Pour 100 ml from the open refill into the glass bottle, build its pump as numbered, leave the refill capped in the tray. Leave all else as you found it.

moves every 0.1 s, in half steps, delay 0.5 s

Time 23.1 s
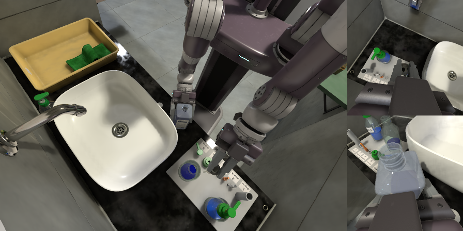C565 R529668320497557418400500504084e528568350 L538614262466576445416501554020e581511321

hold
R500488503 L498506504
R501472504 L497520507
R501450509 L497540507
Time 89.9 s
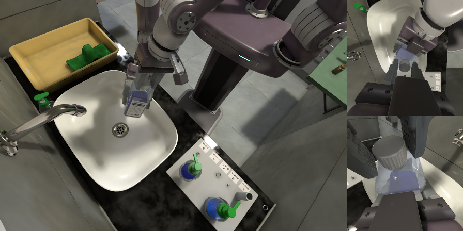C565 R484629316486548413405469498067e498533371 L491604320469595491581531550037e565513342

L503498500530404508500
L503498500526420508500
L503498500516448505500
L504498499508474504500
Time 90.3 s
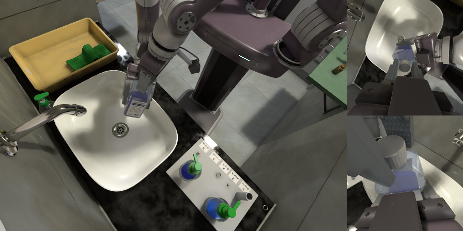C565 R484629316486548413405469498067e498533371 L491604320469595491525517595037e565513342

hold
hold
L501496502500500500500
L501498502500500500483
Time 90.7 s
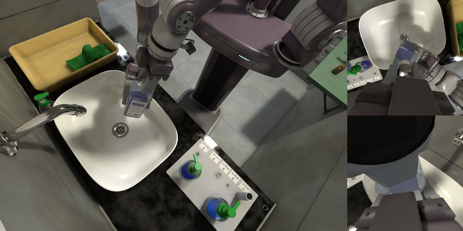C565 R484629316486548413405469498067e498533371 L491604320469595491463497593037e565513342

L504498502
hold
hold
L503498500493524497500
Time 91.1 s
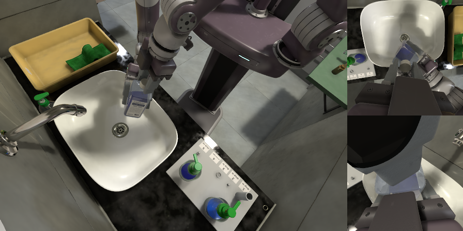C565 R484629316486548413405469498067e498533371 L491604320469595491457494590037e565513342

L503498500480564492490
L503498500471592491500
L504498502469602491500
L504498502466604490500
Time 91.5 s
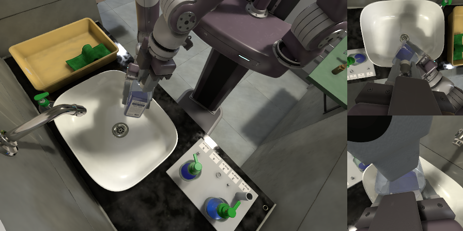C565 R484629316486548413405468498067e498533371 L491604320469595491457494590028e565513342

L504498502466604490500
L504498502467604489500
L503498500467604489500
L503498500469604491500
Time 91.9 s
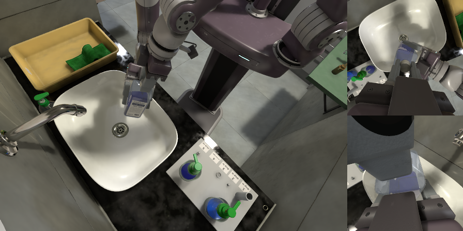C565 R484629316486548414405469498067e498533371 L491604320469595491506511599028e565513342

L504498502469604491500
L504498502467602489500
L504498502467602489500
L504500502471594491500
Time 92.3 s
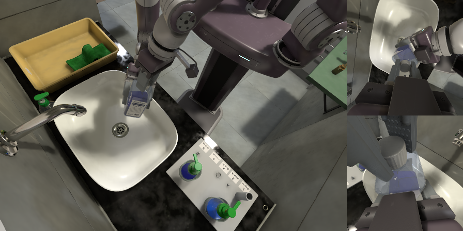C565 R484629316486548413405469498067e498533371 L491604320469595491573530561028e565513342

L506500501477578492500
L506498501483558493500
L506498501486542495500
L506498501489532495500
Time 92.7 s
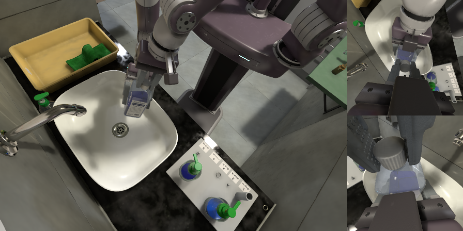C565 R484629316486548413405469498067e498533371 L491604320469595491594529484028e565513343

hold
L507500503
hold
L507500503498508497500
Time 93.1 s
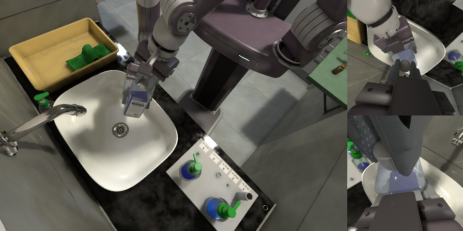C565 R484629316483547413405468501067e498533371 L491604320468594491575519437028e565513342

hold
hold
L503498500500500500500
hold
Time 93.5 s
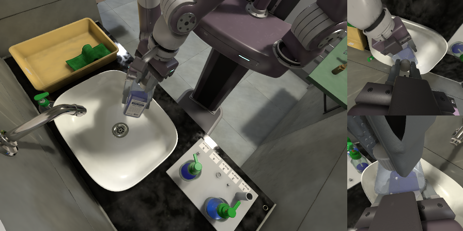C565 R484629316482547413405468502067e499533371 L491604320468594491570517431028e565513342

hold
hold
L503498500500500500500
hold
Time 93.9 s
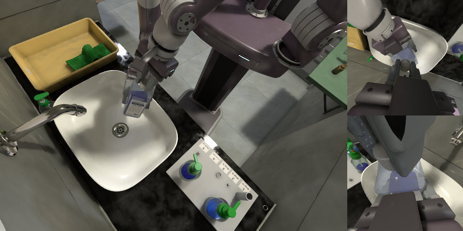C565 R484629316482547413405468502067e498533371 L491604320468594491570517431028e565513342

hold
hold
hold
R504496502500496500500 L504498502498504501515
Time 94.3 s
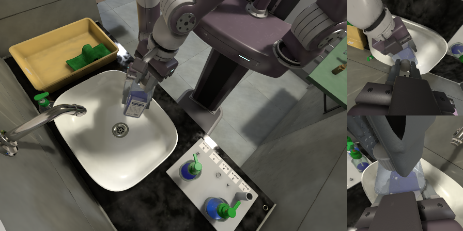C565 R484629316484547413405468501067e498533371 L491604320468594491572518433028e565513342

R504496502502494499500
hold
hold
R503498500498502501500 L503498500500500500500
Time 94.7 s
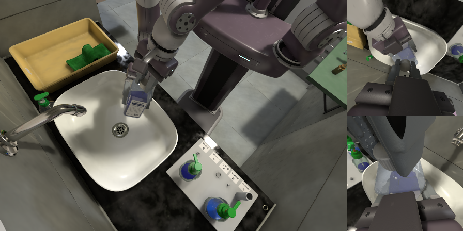C565 R484629316484547413405469500067e498533371 L491604320468594491572518433028e565513342

hold
hold
R503496500
hold
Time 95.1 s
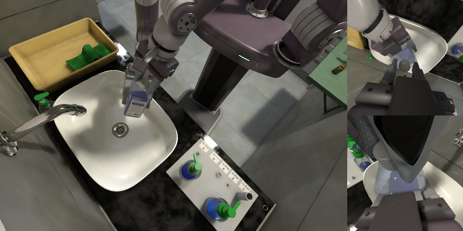C565 R484629316487548413405469497067e497532372 L491604320468594491571518432043e565513342

L504494502500498500500
L510486503503492500500
L515472504506486501500
L518458504507478503500
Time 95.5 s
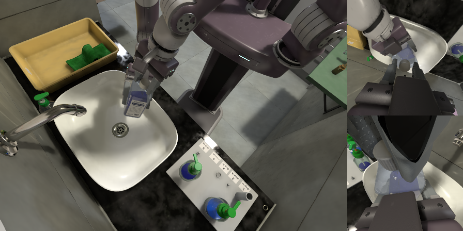C565 R484629316486548413405469498067e498533371 L491604320468594491571518432043e565513342

R496494505500504500500 L518458504507476503500
R485490511500508497500 L514468505507482503500
R464484521501514494500 L508480504506490501500
R437478536503524490500
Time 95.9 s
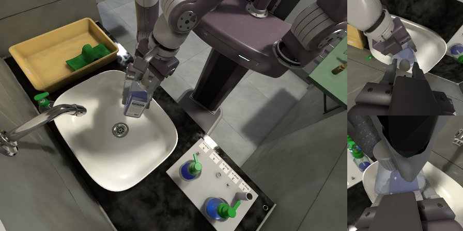C565 R484629316486548413405469498067e498533371 L492603320468594491574519435043e567511343

R418476547505532489500 L503496500500498500500
R407476553503534488500 L503498500
R402482556502534489500
R401492557503532490500
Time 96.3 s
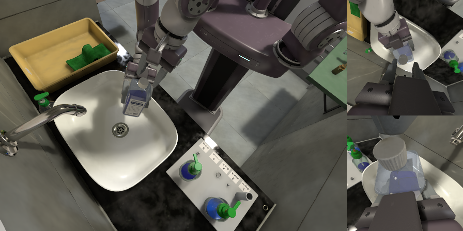C565 R482628317484548414404471502067e497531374 L494595321468594491582523448043e571507344

R401502557501528492500
R401508557500526493500
R402510556501524494500
R402510556501524494500
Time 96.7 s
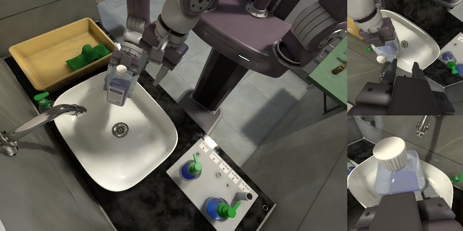C565 R463624327469553421405479523067e492526383 L494595321468594491583523449043e571507344

R402510556499526496500
R403508558498526497500
R403510558499524496500
R402510559498526494500
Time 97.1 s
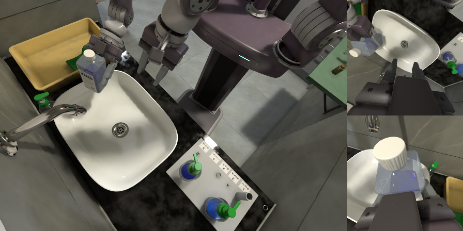C565 R442625339458556428410485541067e484528391 L494595321468594491583523449043e571507344

R403512558496528495500
R406516558496528498500
R408524557496530498500
R408532554495534496500
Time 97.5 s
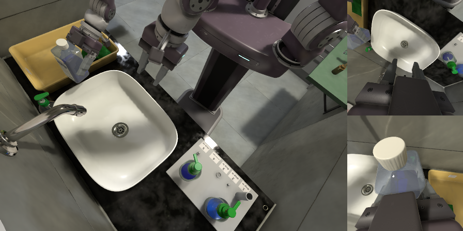C565 R420628352448557436418489556067e476533397 L494595321468594491583523449043e571507344

R414544552493536497500
R422554549493534497500
R441564541494528499500
R464574526496518501500
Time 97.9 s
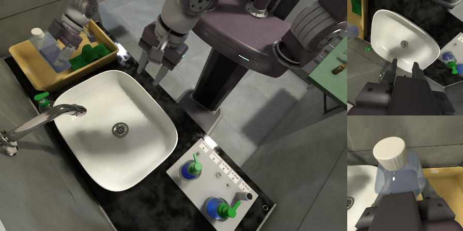C565 R399633364439558446430494572067e469542402 L494595321468594491583523449043e571507344

R485578511498510501500
R498574504
R503558500
R507538500
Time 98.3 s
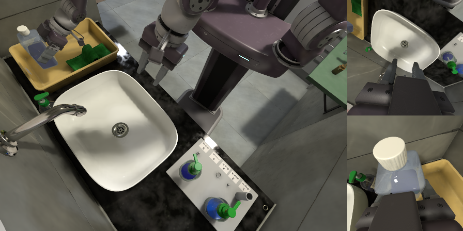C565 R380644375429558459450499586067e463558404 L494595321468594491583523449043e572507344

R506522498
R504514499
R503506500
hold
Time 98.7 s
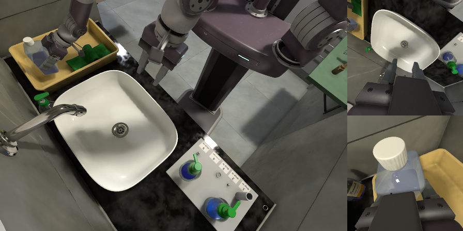C565 R377661377427557463455500589067e462575404 L494595321468594491583523449043e572507344

R504496499
R504496499
hold
hold
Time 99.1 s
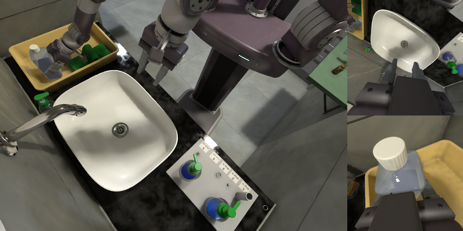C565 R377667377427557463455500589067e463580404 L494595321468594491583523449043e572507344

hold
R503494500
hold
hold
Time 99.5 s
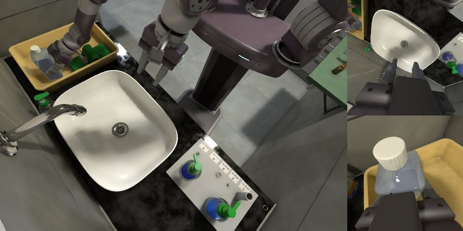C565 R377667377427557463455500589067e463580404 L494595321468594491583523449043e572507344

hold
hold
R503498500
R503502500
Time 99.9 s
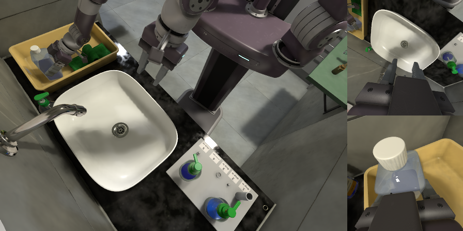C565 R377667377427557463455500589067e463580404 L494595321468594491583523449043e572507344

R504504499
R503496500
R506496501
hold
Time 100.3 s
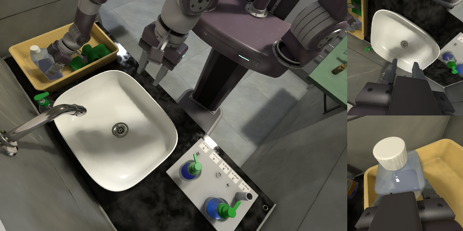C565 R377667377427557463455500589067e463580404 L494595321468594491583523449043e572507344

hold
hold
hold
R503496500500500500516
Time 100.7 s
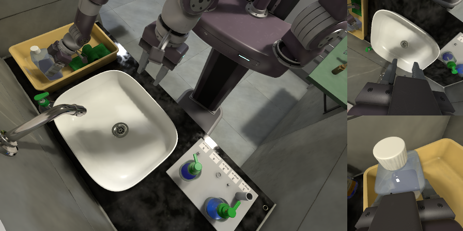C565 R377668377427557463455500589067e463580404 L494595321468594491583523449043e571507344

hold
hold
hold
hold
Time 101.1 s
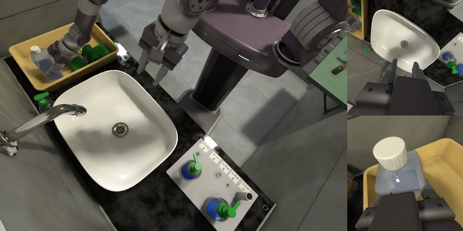C565 R377668377427557463455500589067e463580404 L494595321468594491583523449043e572507344

R506488501
R510474503
R517450507
R524428512
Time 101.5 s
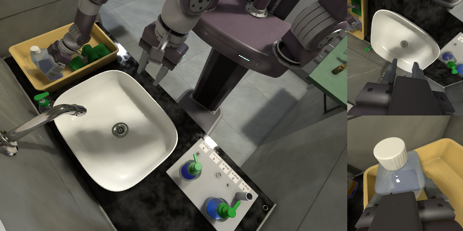C565 R377667377427557463455500589083e463580404 L494595321468594491583523449043e571507344

R535412517
R544406523
R548412525
R546422523
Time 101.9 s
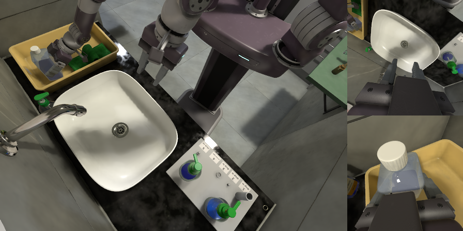C565 R378664378427557464455500589083e463573404 L494595321468594491583523449043e571507344

R537440517
R524462512
R512480506
hold
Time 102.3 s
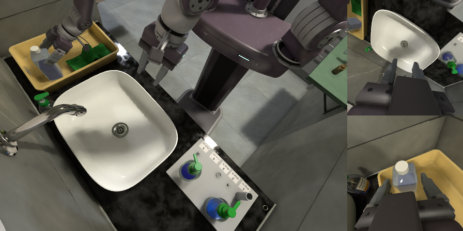C565 R386646382426557464456500590083e466552407 L494595321468594491583523449043e571507344

hold
hold
hold
hold
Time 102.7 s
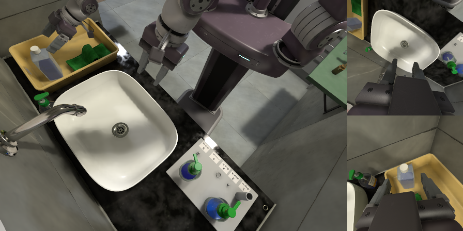C565 R393635385426557464455500590083e470542409 L494595321468594491583523449043e571507344

hold
hold
hold
hold
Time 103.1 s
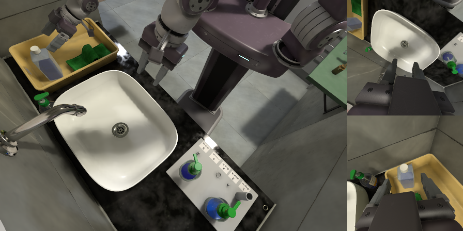C565 R393635385427557463455500589083e470542409 L494595321468594491583523449043e571507344

hold
hold
hold
hold
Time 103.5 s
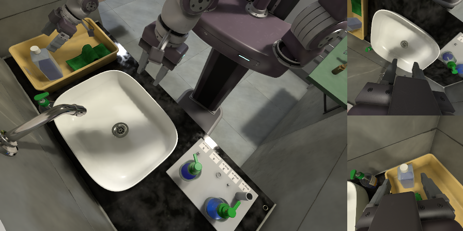C565 R393635385427557463455500589083e470542409 L494595321468594491583523449043e571507344

hold
hold
hold
hold
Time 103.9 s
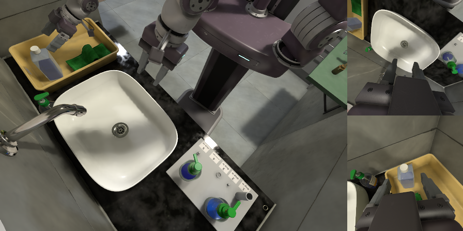C565 R393635385427557463455500589083e470542409 L494595321468594491583523449043e571507344

hold
hold
hold
